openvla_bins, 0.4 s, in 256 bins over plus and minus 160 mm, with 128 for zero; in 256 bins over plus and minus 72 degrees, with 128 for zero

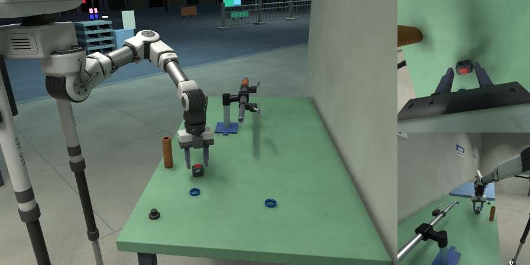R -5 106 1144, 5 92 39, 98 -12 16, 48. Base. Camera 578, -4 -92 -38

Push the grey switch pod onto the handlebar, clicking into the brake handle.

128 129 128 128 128 128 19 128 128 128
